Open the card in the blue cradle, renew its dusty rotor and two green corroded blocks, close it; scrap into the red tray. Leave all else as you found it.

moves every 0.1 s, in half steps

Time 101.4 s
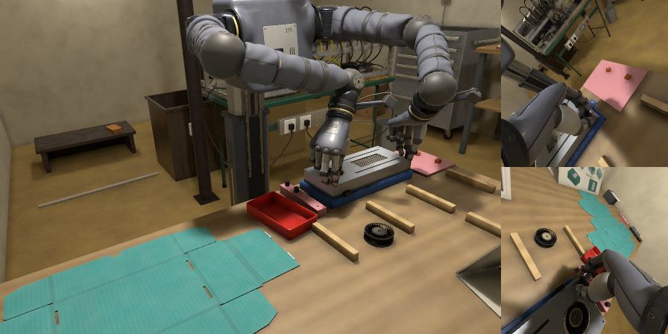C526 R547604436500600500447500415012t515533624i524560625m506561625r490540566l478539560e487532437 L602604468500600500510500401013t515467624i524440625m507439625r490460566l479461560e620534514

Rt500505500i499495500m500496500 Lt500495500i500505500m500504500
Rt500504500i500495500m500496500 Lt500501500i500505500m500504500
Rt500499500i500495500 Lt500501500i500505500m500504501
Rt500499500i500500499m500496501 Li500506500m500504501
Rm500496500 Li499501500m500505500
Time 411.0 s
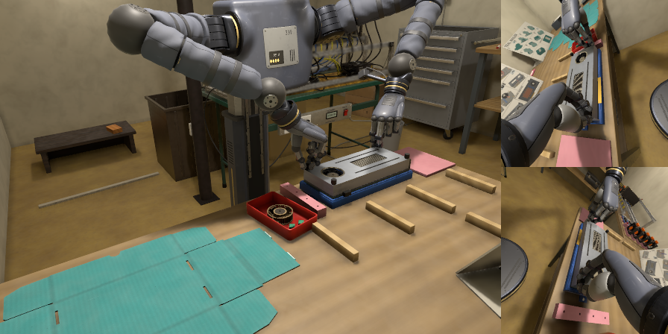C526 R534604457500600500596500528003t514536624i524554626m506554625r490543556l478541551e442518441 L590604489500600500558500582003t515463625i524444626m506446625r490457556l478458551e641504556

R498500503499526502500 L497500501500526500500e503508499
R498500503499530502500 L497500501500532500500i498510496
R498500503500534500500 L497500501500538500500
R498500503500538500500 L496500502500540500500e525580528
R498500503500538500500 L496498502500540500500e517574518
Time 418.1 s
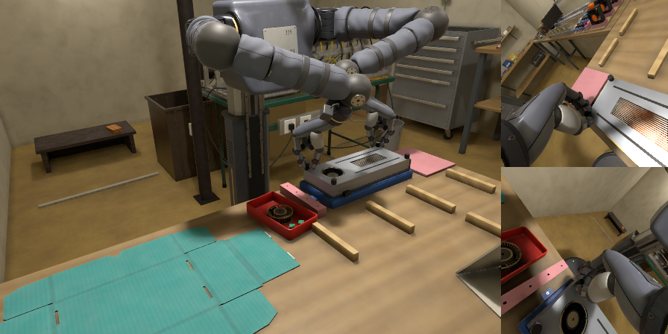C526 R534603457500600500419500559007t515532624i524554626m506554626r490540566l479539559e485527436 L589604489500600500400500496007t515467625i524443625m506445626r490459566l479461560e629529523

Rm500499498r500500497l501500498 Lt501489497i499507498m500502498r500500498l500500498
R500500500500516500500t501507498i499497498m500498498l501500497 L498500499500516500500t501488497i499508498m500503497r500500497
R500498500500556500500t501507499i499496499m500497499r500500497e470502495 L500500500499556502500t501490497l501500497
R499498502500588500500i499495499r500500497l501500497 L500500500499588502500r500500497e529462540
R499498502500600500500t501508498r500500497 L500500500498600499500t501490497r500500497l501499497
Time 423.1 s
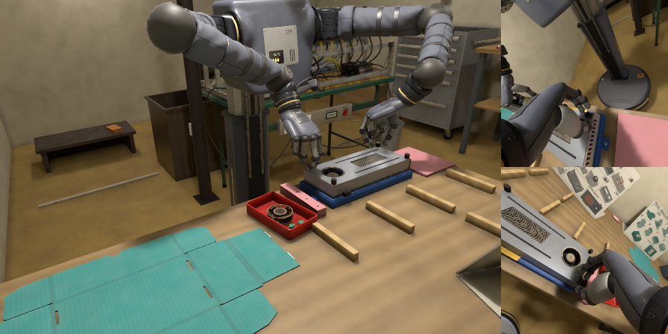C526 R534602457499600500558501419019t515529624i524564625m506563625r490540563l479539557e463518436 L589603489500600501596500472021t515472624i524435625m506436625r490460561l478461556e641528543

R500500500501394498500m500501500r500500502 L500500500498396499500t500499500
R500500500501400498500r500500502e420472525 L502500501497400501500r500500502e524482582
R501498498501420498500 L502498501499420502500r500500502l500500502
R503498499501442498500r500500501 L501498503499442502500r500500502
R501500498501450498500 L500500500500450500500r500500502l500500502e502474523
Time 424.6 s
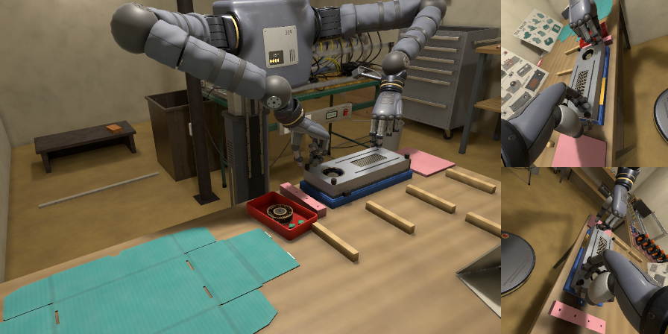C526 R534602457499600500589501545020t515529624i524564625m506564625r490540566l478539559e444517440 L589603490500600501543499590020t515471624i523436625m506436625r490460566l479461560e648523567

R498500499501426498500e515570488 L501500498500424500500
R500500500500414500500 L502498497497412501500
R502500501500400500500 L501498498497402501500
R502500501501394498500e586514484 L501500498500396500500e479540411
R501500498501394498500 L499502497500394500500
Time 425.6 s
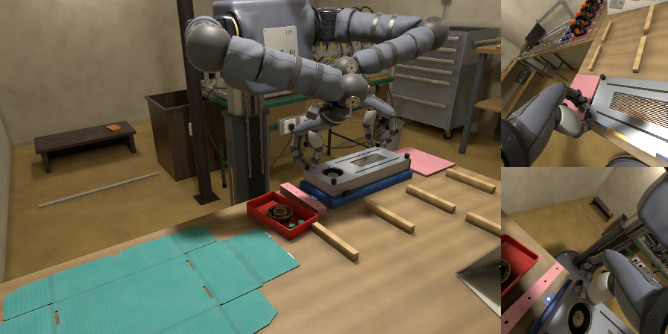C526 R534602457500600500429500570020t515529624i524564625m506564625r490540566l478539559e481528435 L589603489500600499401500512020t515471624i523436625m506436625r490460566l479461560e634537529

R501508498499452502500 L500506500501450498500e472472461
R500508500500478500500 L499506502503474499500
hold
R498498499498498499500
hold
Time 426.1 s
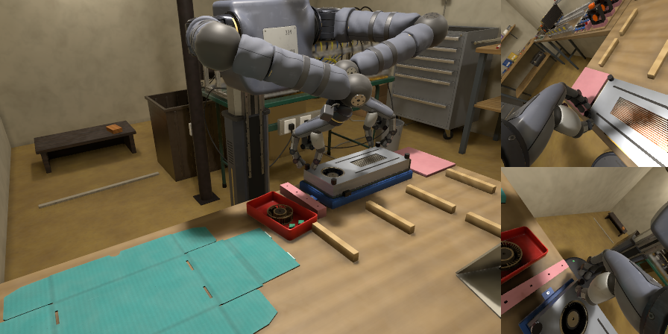C526 R534604457500600500419500558020t515529624i524564625m506564625r490540566l478539559e485527436 L589604489500600500400500496020t515471624i523436625m506436625r490460566l479461560e630533524

hold
Rt500503500i499496500m500497500 Lt500496500i500504500m500504500
Rt500504500i499495500m500496500 Lt500495500i500505500
Li500505500m500504500
Rt500503500i500495500m500496500 Lt500496500i500506500m500505500
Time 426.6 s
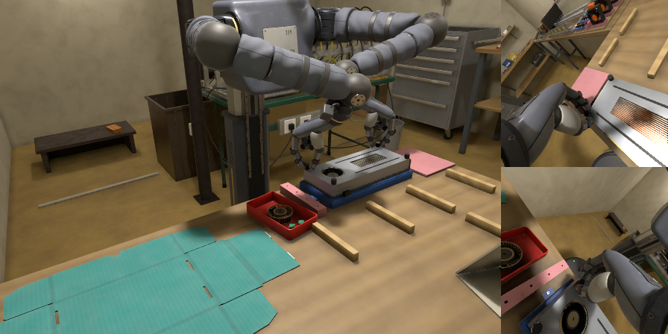C526 R534604457500600500419500558012t515532624i523559625m506561625r490540566l478539559e485527436 L589604489500600500400500496011t515467624i523441626m506440625r490460566l479461560e630533524

Rt500503500i500495500m500496500 Lt500496500i500505500
Rt500499500i500495500m500496500 Lt500496500i500506500m500505500
Ri500495500m500496500 Lt500501500i500501499m500505500
Ri500499500m500496501 Li500500499m500505500
Rm500496500 Lt500495499i499505499m500501499
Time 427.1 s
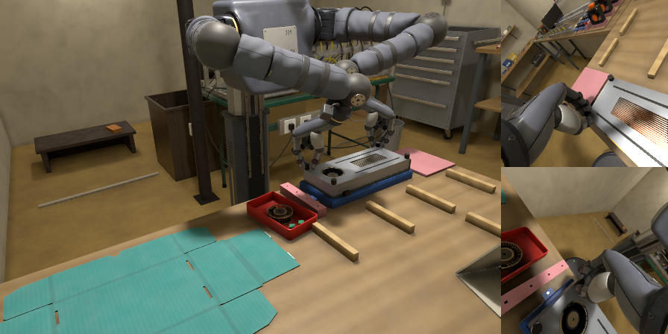C526 R534603457500600500419500558008t515532624i524554626m506555625r490540566l478539559e485527436 L589604489500600500400500496007t515466625i524443626m506445626r490460566l479461560e630533524

Rm500495500 Lt501490497i499507498m500502497r500500498l500500498
Rt500504499i500496499m500499499 Lt501489497i499508498m500503497r500500497l501500497
Rt500506499i499495499m500498498r500500497l501500498
R500500500500508500500t500507499 L500500500500508500500r500500497l501499497e500490500
R500500500500544500500t500507498i499496498m500497498r500500497l501501497 L501500498500544500500r500500497e506452506
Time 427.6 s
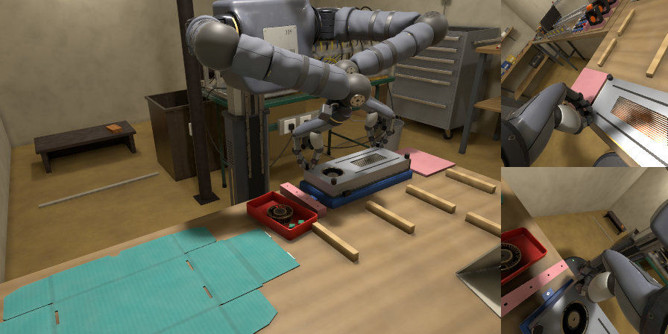C526 R534604457500600499423500563005t515533624i524553626m506554625r490540563l479539558e485527436 L589604489500600500400500502004t515464624i525445626m506445624r490460562l479460556e630533524

R500500500500582500500t501508498i499495498m500496498r500500497 L501500498500582500500t501490497m500503499l500500498
R500500500500598500500r500500497l501500498 L500500500500598500500i498506498r500500497l500500498
R500500500500602500500r500500497l500500498 L500500500500602500500t501489497i498507498l500500498
R500500500500604500500t502509497i499495498m499495497r500500497l500500498 L500500500500602500500t502488496i498508497m500504498r500499497l500499498
R500500500500604500500t502510497i498494498m499494497l500500498 L499500502500604500500t502486496m500505498l500499498
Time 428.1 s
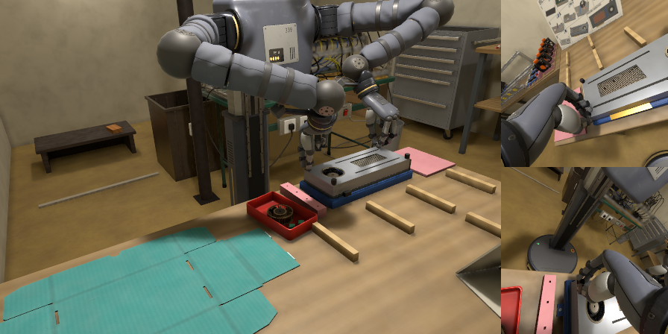C526 R534604457499600499504501600004t515534624i524552625m506554625r490540559l479540554e466530435 L589604489501600500442500581003t515464624i525445626m506445625r490459558l479460553e639521539

R498500499501604498500t503511497r500501497l500501498e413480511 L497500501499604502500r500499498e545500616
R497500501501602498500i498493498m500494498l500501498 L497500501499602502500i497508497l500499499
R499500502500602500500 L499500502500602500500r499499499l500499499
R498500499500596500500r499501499l500501499e441470519 L497500501502598501500
R496500500501572498500 L498500499501570503500
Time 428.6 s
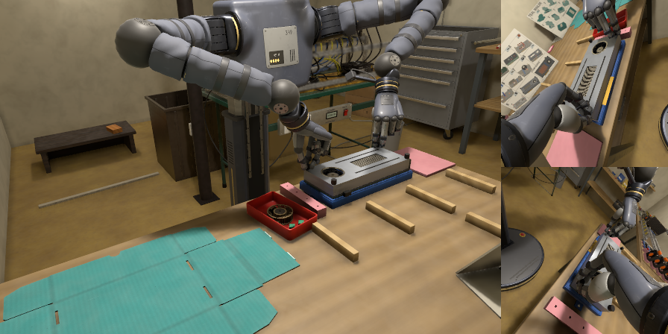C526 R534603457499600500582501558004t515535624i524553626m506554625r490541557l478541552e445524439 L589604489501600500529499596003t515463624i524444626m506445625r490458557l478458551e645514560

R497500501500544500500t502512496i498492497m499493497r499501499l500501499 L498500499499542502500t502488496i498510496r500499499
R497500501500528500500 L497500501500530500500t502489497i498509497m500504499
R497500501498526499500 L497500501500526500500t502488496e482462477
R497500501498526499500t502508498i498493498m500495498r500501500 L497500501502526501500t502487495m500505498e490478486
R496500502499526502500t502509498i498493497 L497500501502526501500e495494492
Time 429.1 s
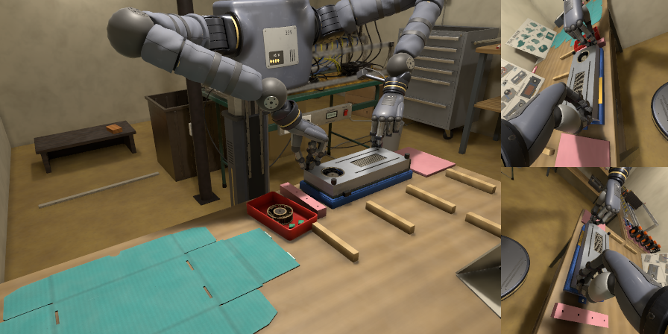C526 R534603457500600500595500532003t515535624i524553626m506554625r490542556l478542551e442519441 L589604489500600500555500584003t515464624i524445626m507445625r490457556l478458551e642504556

R498502503499526502500i498491497e498490503 L497500501500526500500i498509496e499500494
R497502501499526502500t503511497m500494497 L497500501500526500500e504510500
R496502502500532500500t504513496i497492497m500494497 L497500501501532498500
R496502502500536500500t504513496i497491497m500492497 L497500501500538500500t502488496i498508497m499502499e527574529
R498502503500538500500m500493497 L498500503500540500500t502490497i498506498m499501500e524582529
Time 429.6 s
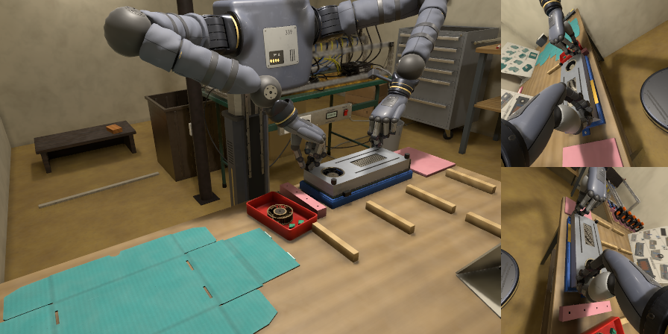C526 R534603457500600500600500507003t515535624i524552626m506554626r490543556l478542551e440519441 L589604489500600500574500567003t515465624i525446625m506446625r490457556l478458551e645512559

R498502503499540502500i497490496 L498500503500540500500t503489497
R495502504501542503500 L497500501500544500500t503487496i497508497m500502499e510560506
R495504504501558503500 L497500501500560500500t503486496i497509497m500503499e505570492
R496504502499578502500 L499500502500578500500i498509497
R496502502500592500500 L499500502500590500500
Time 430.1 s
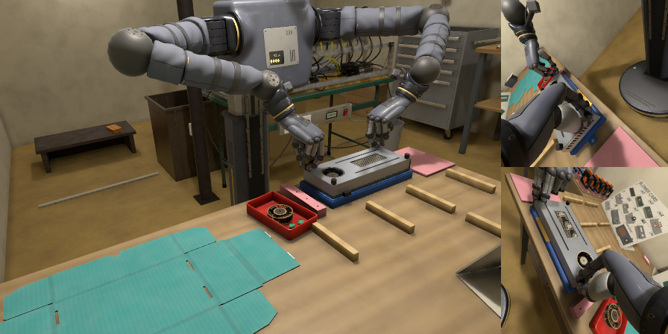C526 R534603457499600500590501457002t515535624i525551626m507554626r490543556l478542551e440529441 L589604489500600500598500522003t515464624i524445626m506446625r490457556l478458551e646529558

R496502502500600500500e577538475 L497500501500598500500i498510496e479514421
R498502503499602502500 L499500502500602500500t502488496i498509497m500502499
R498502503499604502500e614540480 L498500503501604498500t502486495i497509496e466502412
R498502503499604502500 L498500503501604498500
R498502503499604502500e615518495 L499500502501604498500e452494422
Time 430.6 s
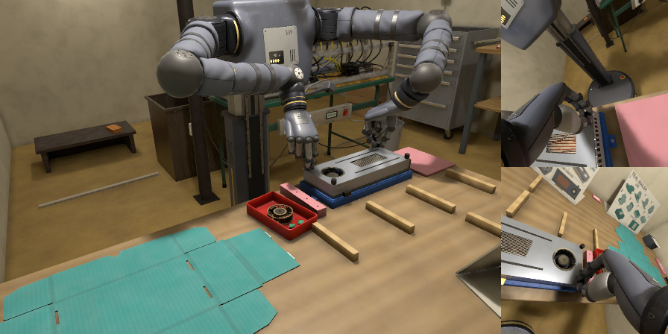C526 R534604457502600501508501400002t515535624i525552626m507553626r490543556l478542551e464540436 L589604489499600500568501427003t516465625i523446626m506447625r490457556l478458551e638532536

R498502503501604503500e614476499 L499500502499604497500e456480427
R498502503500602504500e605450503 L499500502499604497500e455478436
R498500503500576504500e574456507 L499500502501578498500
R498500503501536503500 L499498502501536498500
Lt500485495m501500500
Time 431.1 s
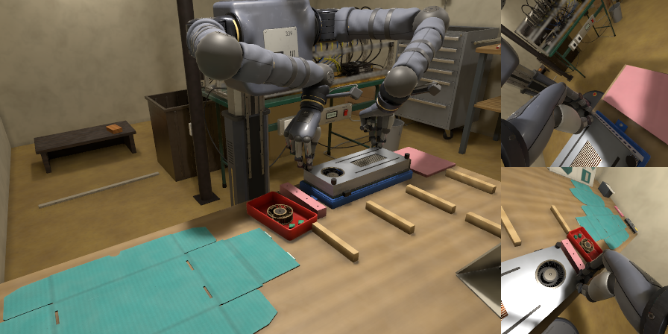C526 R534604457501600500447501415002t515535624i525551626m507553626r490543556l478542551e485532436 L589604489499600501511501401003t516464625i524445626m506447625r490457556l478458551e629529523

Rt504512496
Rt504513496i496490496 Lt500486496
Rt502506498i498495498m500497498 Lt500493498i499504499
R499498502500498500500t499500500i501500500m500501500e506486502 L501498503498498499500t501500500i500499500m499500500
R499496502500490500500t500498500i500501500m500502500e508468503 L501496503498488499500t500502500i500498500m499499500
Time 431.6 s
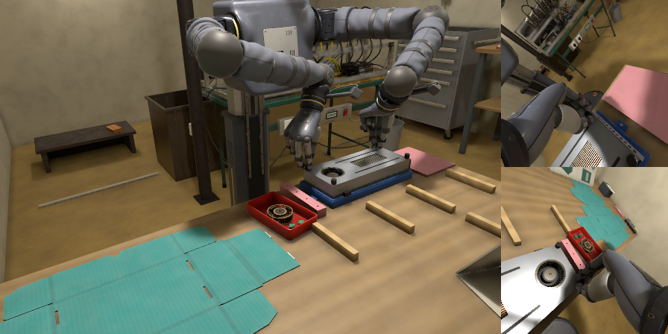C526 R534603457501600500448501414005t516534624i526553626m507554626r490543556l478542551e485531436 L589603489499600501512501401006t516466625i524444626m506446625r490457556l478458551e629529523

R499494502500476500500t500497500i500502500m500503500e497466501 L501492503499474497500t500503500i500497500m499497500
R499494502500448500500t500496500i499504500m500504500 L502494501499448497500t500503500i500496500m500496500e520502525
R499494502500418500500t500493500i500514500m500510500r500499502l500499502 L500496500498418499500t500505499i500492500m500491500r500501502l500501502
R500496500500400500500t500496500i500513499r500499504e426476493 L500500500498400499500t499504499m501492500r500501504l500501503e539502562
R499500502500396500500t499500500i499508499m500506500r500497505l501498506 L502502501500394500500t499501499i500496499r500503505l501502506
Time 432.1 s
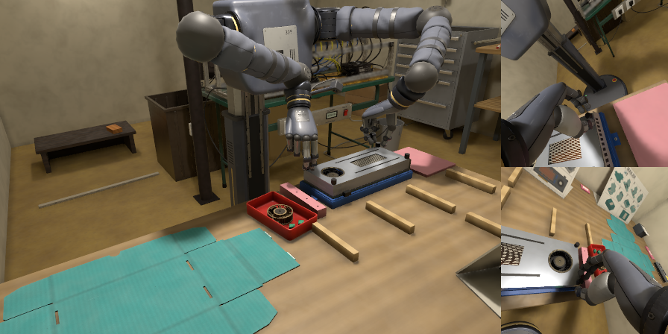C526 R534603457500600501512501401023t515527624i525566626m507564626r490541559l478541553e477522435 L589603489501600500571500429020t516472624i524436626m506437625r490459559l478459553e636529532

R500500500501394498500i499500499r500499506l501499503e391474504 L500498500499394502500r500501506l500501504e544498580
R500500500501394498500 L500498500499394502500r500500504l500500503
R499498502501394498500r500501503l501499503 L502498501498394499500r500499503l500500502
R499498502501396498500m500499500r500500502 L502500501498396499500r500500502
R501498498499410497500r500500502e441464522 L499500502499410502500r500500502e518474568
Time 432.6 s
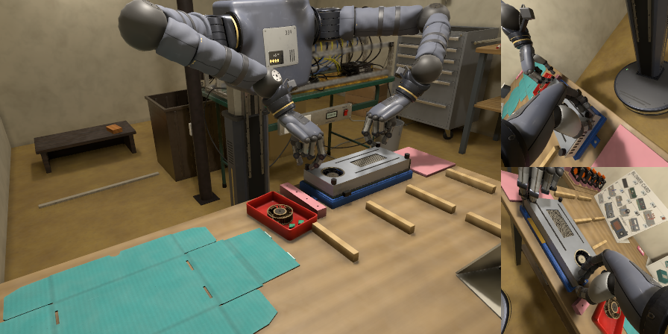C526 R534603457499600500585501447020t515529624i524565625m507565626r490541564l479539558e449516439 L589602489501600500599499511020t515471624i524436625m506436625r490459564l478460558e646529555

R502498497499432497500l500500502 L500500500499432502500l501500501
R502500497501446498500r500500501l500500501 L503500499500446500500r500500501
R501500498503452499500 L500502500500450500500e502472520
R498498499502456501500e517462506 L500500500498454499500l500501501e496458510
R500498500500462500500e505488503 L500498500498462499500
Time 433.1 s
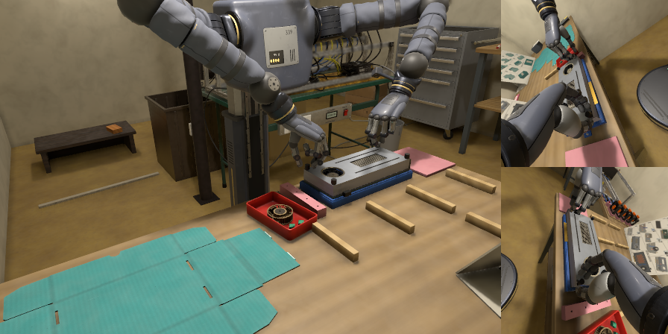C526 R534602457499600500600501502020t515529624i524565625m507564626r490540566l479539559e449504442 L590603489500600500577500563020t515471624i524436625m506436625r490459566l479461559e647520563

R500500500501466498500e502500501 L497500501500468500500e497464498
R499500497500468500500e504500498 L497500501500470500500e490456489
R501500498500470500500 L500500500500470500500
R502500501500470500500 L502500501502470501500e495480497
R501500503500468500500 L499500502502470501500
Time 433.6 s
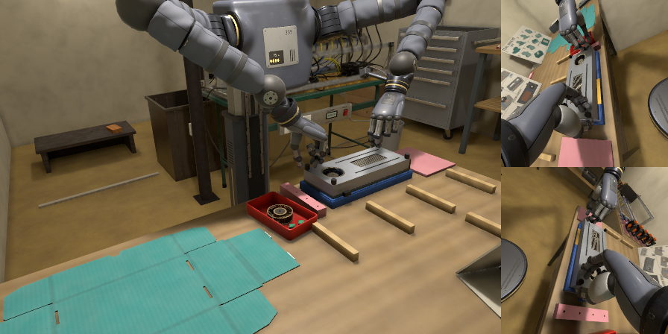C526 R534602457499600500595501530020t515529624i524565625m507564626r490540566l479539559e448507441 L589603490500600500557500582020t515471624i524436625m506436625r490459566l478461560e645511561

R499500502500460500500e465576492 L497500501500462500500
R499500502500446500500e478588491 L500500500500446500500
R499500502501434498500e499582490 L503500499500432500500
R500500500501422498500 L503500499500422500500
R501500498500408500500 L501500498498408499500e496546457
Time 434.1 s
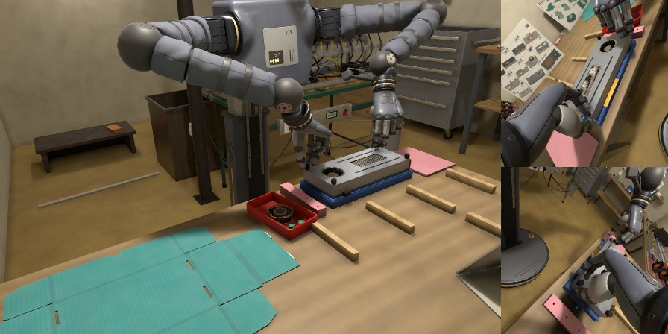C526 R534602457499600500569500572020t515529624i524565625m507564626r490540566l479539559e446526438 L589603490500600501510499599020t515471624i524436625m506436625r490459566l478461560e648525565

R501500498500398500500 L499500497498398499500
R500500500501394498500 L499500497500394500500e473536400
R500500500500394500500 L501500498500394500500
R500500500498394499500e594498493 L500500500501394498500e453534392
R500500500498394499500 L497502501503394499500e446518395
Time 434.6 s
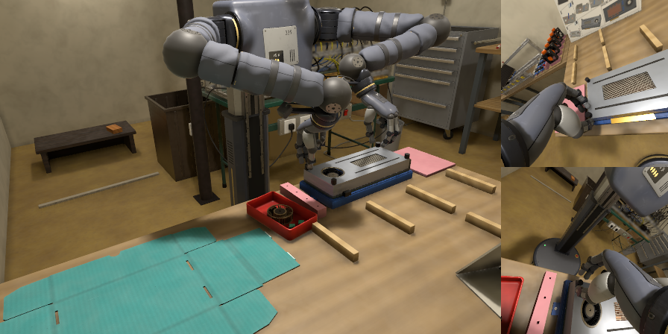C526 R534602457500600500479500598020t515529624i524565625m507564626r490540566l479539559e469530435 L589602489499600499423500564020t515471624i524436625m506436625r490459566l478461560e640535541

R498500499497394501500e587482505 L497500501503394499500e443484403
R498502499499408502500 L497502501503406499500e447462419
R498506499499434502500e548490507 L499506502501434498500e462462445
R498508499499462502500 L499508502501462498500
R500504500498484499500 L500504500503484499500e490494486
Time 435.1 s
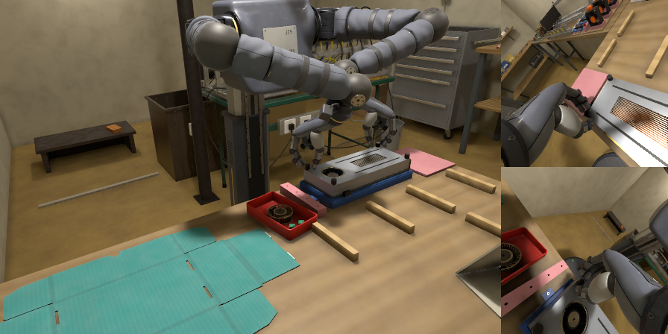C526 R534603457500600500419500559020t515529624i524565625m507564626r490540566l479539559e485527436 L589604489500600500400500497020t515471624i524436625m506436625r490459566l478461560e630530524

hold
R500500500500500500500 L500498500500500500500
hold
hold
Rt500505500i500495500m500494500 Lt500496500i500503500m500505500
hold
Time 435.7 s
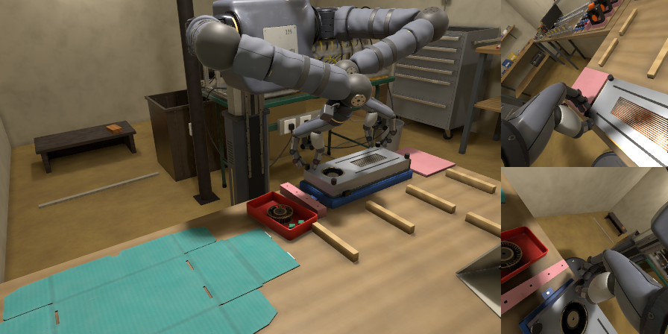C526 R534604457500600500419500558018t515530624i524564625m507563626r490540566l479539559e485527436 L589604489500600500400500496019t515470624i524436625m506437625r490459566l478461560e629530523

Rt500505500i499495500m500494500 Li500503500
Rt500505500i499495500m500494500 Lt500497500i500504500m500505500
Rt501500500i500495500m500494500 Lm500505500
Rt500499500i500495500m500494500 Lt500497500i500504500m500505500
Ri500495500m500499499 Lt500497500i500504500m500505500
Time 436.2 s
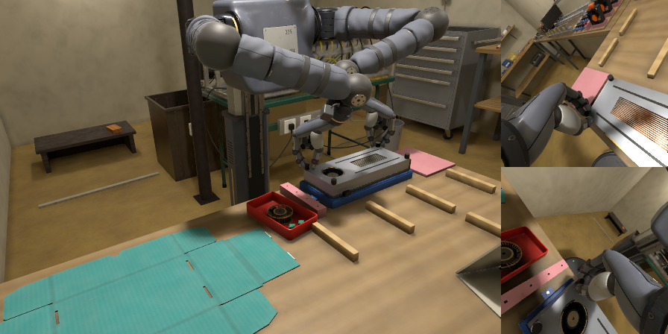C526 R534603457500600500419500558007t515533625i524556626m507555627r490540566l479539559e485527436 L589604489500600500400500496008t516466624i524442625m506444626r490459566l478461560e629530523

Rt500503500m500497499 Lt499502500i500504500m500500499
Rt501508498i499498499m499496498r500500499 Lt500499500i499500500m500501499
Rt501513496i499497498m499493497r500500497l500500498 Lt500493498i499502499m500503498r500500499l501500499
Rl501500497 Lt501489497i499504498m499506498r500500497l501500497
Rt501511497i499494498m500493497r500500497 Lt500492497i500503498m499505498
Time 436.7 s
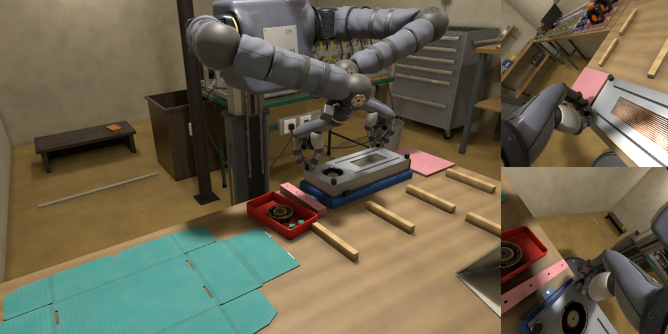C526 R534604457500600500419500558004t515535624i524555625m506553626r490540563l479539557e485527436 L589604489500600500400500496005t515464624i524443625m506446625r490460564l479461558e629530523

R499500502500520500500r500500497l501501497 L500500500500520500500i499504499r500500497l501500497
R499500502500560500500e461504494 L500500500500560500500i499504499r500500497l501499497
R498500499500590500500i499495498r500500497l500500498 L500500500500590500500e529460540
R498500499500602500500t501513496r500500497l500500498 L500500500500600500500t500492498r500500497l500500498
R498500499500604500500t502514496i498495498m499493497l500500498e416504499 L500500500500602500500t501490498i499505499r500500497l500500498e542460572
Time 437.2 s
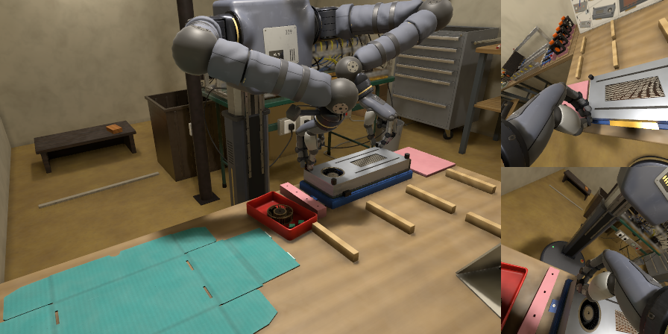C526 R534604457500600499464501593004t514534625i524554625m507553626r490540560l479539554e474529435 L589604489500600500414500552004t515464623i523443625m505447624r490460560l479460554e635523531

R498500499500604500500t502516495i498494498m499492496r500501497l500501498 L500500500500604500500t501489497i499505498m500504498l500500498
R497500501500602500500l500501498e409494509 L497500501500604500500r500499498l500499498e552500611
R497500501500604500500t503515495 L497500501500602500500t500489496e548516618
R497500501500602500500r500501499l500501499 L500500500500602500500t500489496i499506498m500505498r500499498l500499499
R497500501501600498500 L497500501500602500500i499507498r499499499l500499499
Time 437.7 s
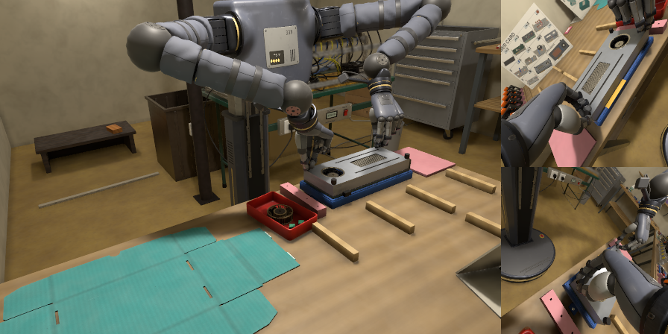C526 R535604457499600499564501577004t515535625i524554626m507553626r490542557l478541551e451527437 L589604489501600501503499600003t516463624i524443625m506447625r490459557l479459551e646520558

R496500502501588498500e446472518 L497500501499588502500e493440522
R496500502500560500500r499501499 L498498499499560502500
R496500502500536500500 L497498501499536502500r500498499l500499500
R496500502500528500500 L497500501500528500500t500491497i499505498
R496500502500526500500 L497500501502526501500t500493498i499504498m500503499e485466479
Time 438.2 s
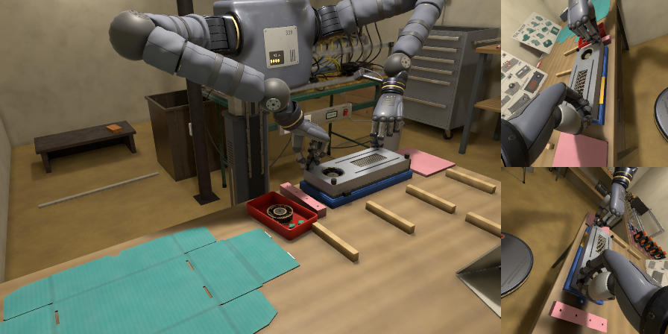C526 R535604457500600500592500540004t515535625i524555626m507553626r490542556l478541551e442521440 L590604489500600500548500588003t515463624i524444625m506447625r490457556l478458551e643506557

R496500502500526500500 L497500501502526501500t500492498e491482487
R497500505500526500500 L497498501500526500500t500491497i499505498m500504498e497494493
R497500505499526502500e493496503 L499500502500526500500t500489497m500505498e499500497
R497502505499528502500 L497500501498528499500t500488496i499506498
R497502505500534500500e496504502 L497498501498534499500
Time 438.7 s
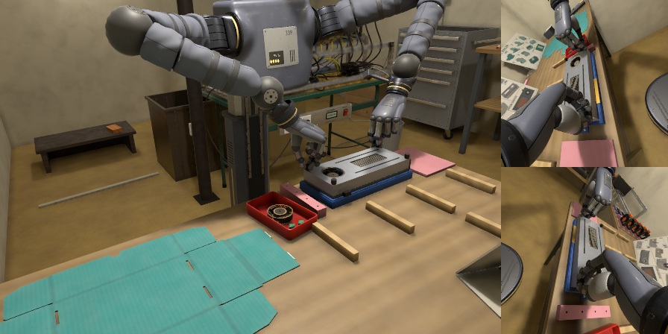C526 R534604457500600500599500514004t515535624i524555626m507553626r490542556l478541551e441518441 L589604489501600500568500573003t515464624i524444625m506448625r490457556l478458551e642505556

R497502505500536500500 L497500501500540500500e531584534
R497502505501538503500 L499500502502542501500e523582524
R497502505502540501500 L498498503500540500500e511566509
R497502505500548500500 L496500502500548500500t499492498i498504499m500503499e508564503
R497502505499566502500 L497500501500566500500
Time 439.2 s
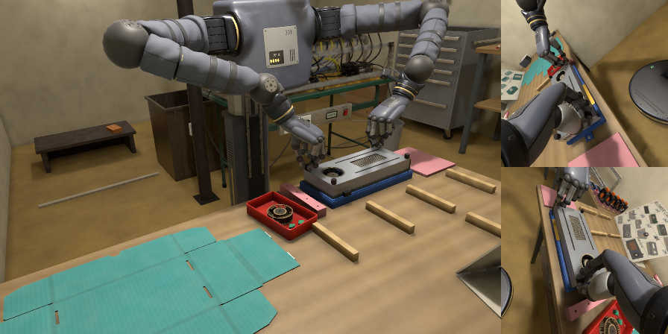C526 R534604457500600501598500479003t515535624i524555626m507553626r490542556l478541551e438525441 L589604489500600500590500544003t515464624i524444625m506448625r490457556l478458551e647524561

R497502505499582502500 L499500502500584500500t500490497
R498502503500594500500e558542480 L499500502500596500500t500488496i499505498m500504498
R498502503500602500500 L499500502500600500500i499506498
R500502504499604502500e609540474 L498500503501602498500m500505497
R500502504498604503500 L498500503501604498500
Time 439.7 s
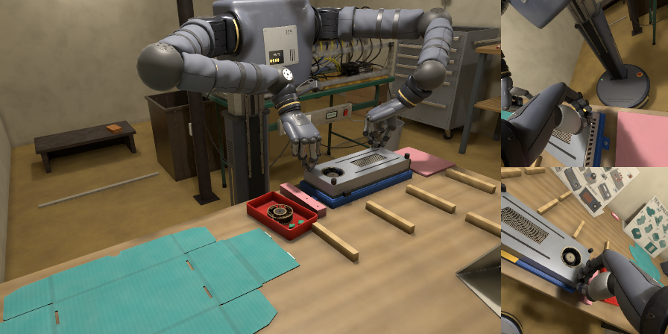C526 R534604457501600501538501408003t515535624i524555626m507553626r490542556l478541551e455536436 L589604489500600499587500451003t515464624i523444625m505448625r490457556l478458551e642531543

R500500504498604503500e617538491 L499500502501604498500e460500418
R500500504499604502500e614502496 L499500502501604498500e456486424
R500502504499602502500e609464500 L499500502501604498500e452476434
R501500503498596503500t502514496i498492497r500501500e595446503 L501500503501596498500
R501500503499562502500 L501498503499560497500t499487496m500503499
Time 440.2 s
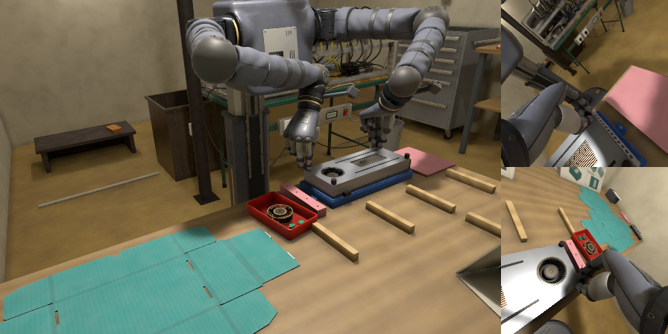C526 R534604457501600500451500413004t515535625i524555626m507553626r490543556l478541551e483534436 L589604489499600500515501401003t516465624i523444625m506448624r490457556l478458551e630529525

Re518486502 L501498503498522499500
hold
L501500503
Rt502511497i499494498m499494498
Rt502512496
Rt501506499i499497499m499497499 Lt499494498i499503499m500502499
R499498502t500501500i499500500m500500499e506488502 L501498503t500501500i500501500m500501500
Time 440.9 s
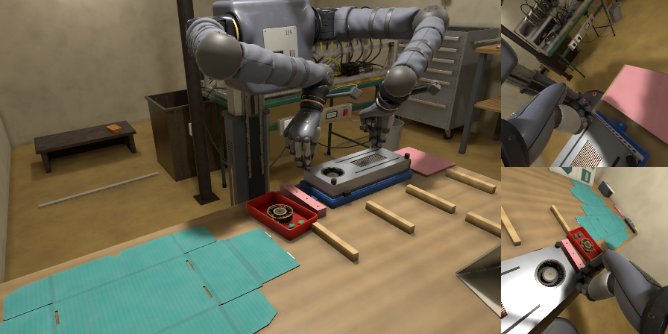C526 R534604457501600500447501415004t515535625i524555626m507553626r490543556l478541551e485532436 L589604489499600500511500401004t515465624i523444625m506448625r490457556l478458551e629529523

R499496502500490500500t500498500i500501500m500501499e504476500 L501496503499490497500t500502500i500498500m500498500
R501494503499476502500t500498500i500503500m501503500e498470499 L502492501499476497500t500502500i500497500m500497500
R500494500500452500500t500496500i500503500m500504500 L502494501500452500500t500503500i500496500m500495500
R500496500500422500500t500493499i500508499m500511499r500499502l500499501e456470495 L502498501500422500500t500505500i500494500m500489500r500501502l500501501e536506544
R500496500500402500500t500496499i500507499m500512499r500500504l501497503 L503498499498400499500t500505500i500495500m500491500r500500504l501502505
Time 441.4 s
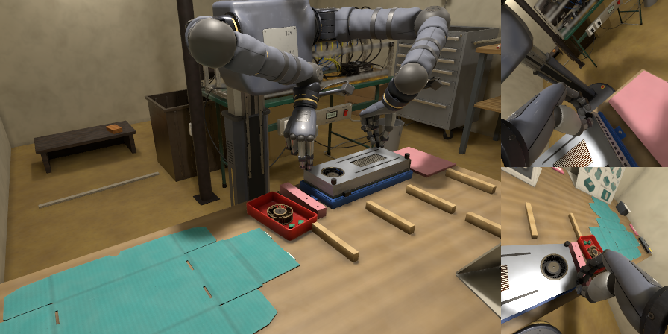C526 R534603457500600500481500402014t515530625i524560626m507559626r490543557l478541551e481525436 L589603489500600500545500411014t515469625i523440625m506442625r490457556l478458551e633529529

R499500502500396500500t500499499m499507499r500499504l501498505 L500500500498394499500t500502500r500501504l500501503e545504571
R499500502501394498500t500501500i500501500m499501500l500499503 L499500502499394502500m501498500r500502506l501502506e545498583
R499498502501394498500r500497504l500500502e379484511 L500500500499394502500t500499500r500502505
R500498500501394498500r500498505l500500502 L500500500500394500500r500500503
R500500500501396498500e404474524 L500500500500396500500r500500502l500500502e528486586
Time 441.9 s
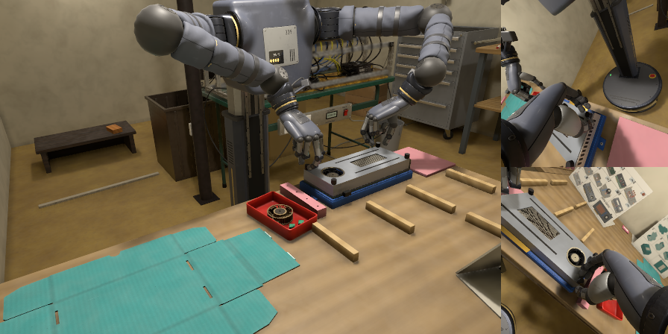C526 R534603457499600501572501430020t515529624i524564625m506565625r490540563l478539556e454518437 L589603489501600501599500489020t515471625i523436625m507436625r490459564l479461558e644528550

R500500500501408498500l501500502 L500498500497408501500r500500502
R501498498501430498500r500500501l501500502 L501498503497430501500
R502498497501446498500r500500501e502454511 L501500503499446502500r500501501e506478532
R501500498500452500500l500500502 L500502500500450500500
R499500497500454500500e517464506 L501500498500454500500e497460508
